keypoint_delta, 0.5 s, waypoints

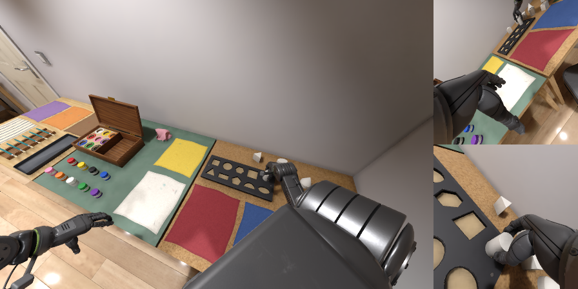R 273 662 413, 0 100 0, 17 0 99, 29, tips 13 16 104, 20 59 105, 5 58 105, -8 36 47, -18 35 43. L -389 534 107, 0 100 0, -60 0 -80, 81, tips 13 10 103, 18 -89 104, 3 -90 105, -11 -90 102, -24 -88 86. Base. Camera 1496, 0 72 69, 100 0 0

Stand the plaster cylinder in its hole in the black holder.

R502503499499501516495501487t500504499i500498499m500497499r500500500l501499501 L500500500t500500500i500500500m500500500l500500500 B500500500
